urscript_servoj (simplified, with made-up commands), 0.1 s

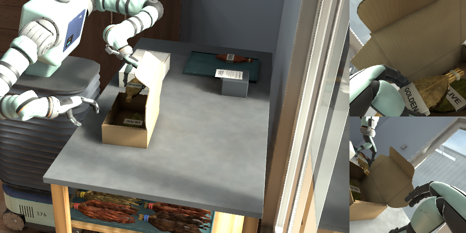R joints -15 55 55 101 152 -88 -33, 371 -504 177, 44 37 -82, 62 54 57, 55, tips 12 5 105, 18 73 105, 3 73 105. L joints 104 19 -78 110 78 -104 158, 433 -157 125, 1 -37 -93, -100 -5 1, 54, tips 12 -5 104, 17 -71 105, 4 -71 105. Torso joints 141. Base. Camera 870 -1749 982, -15 84 -51, 98 20 4
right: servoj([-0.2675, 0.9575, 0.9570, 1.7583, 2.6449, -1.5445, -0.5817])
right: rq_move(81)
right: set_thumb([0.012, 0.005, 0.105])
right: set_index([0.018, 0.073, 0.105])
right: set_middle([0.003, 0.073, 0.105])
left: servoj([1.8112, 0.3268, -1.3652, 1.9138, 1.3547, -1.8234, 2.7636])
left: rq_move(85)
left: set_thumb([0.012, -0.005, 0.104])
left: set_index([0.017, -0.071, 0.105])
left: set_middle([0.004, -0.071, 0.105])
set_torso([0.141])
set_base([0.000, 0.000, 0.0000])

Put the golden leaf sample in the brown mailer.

right: servoj([-0.2666, 0.9563, 0.9551, 1.7585, 2.6442, -1.5441, -0.5825])
left: servoj([1.8403, 0.1720, -1.3638, 1.7039, 1.3232, -1.7659, 2.7042])
left: rq_move(132)
left: set_thumb([0.012, -0.011, 0.104])
left: set_index([0.017, -0.067, 0.105])
left: set_middle([0.004, -0.069, 0.104])
